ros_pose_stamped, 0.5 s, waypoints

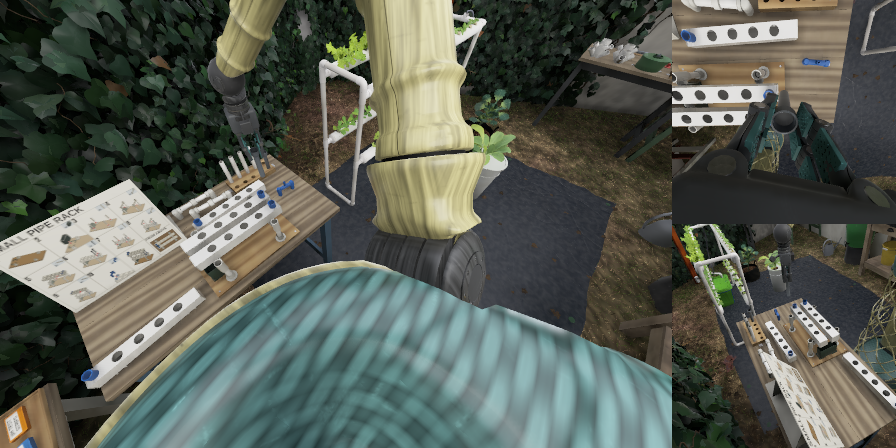R 702 -393 352, 1 0 -100, -43 -91 0, 28. Base. Camera 93 -56 852, 34 -44 -83, -80 -60 0
pose: {position: {x: 0.7023, y: -0.3931, z: 0.3524}, orientation: {x: -0.976, y: 0.218, z: -0.006, w: 0.000}}
gripper: {position: 0.0279}
base: {forward: 0.0000, left: 0.0000, turn_left: 0.000}

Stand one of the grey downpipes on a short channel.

pose: {position: {x: 0.6247, y: -0.3437, z: 0.3397}, orientation: {x: -0.998, y: 0.069, z: -0.002, w: 0.000}}
gripper: {position: 0.0000}
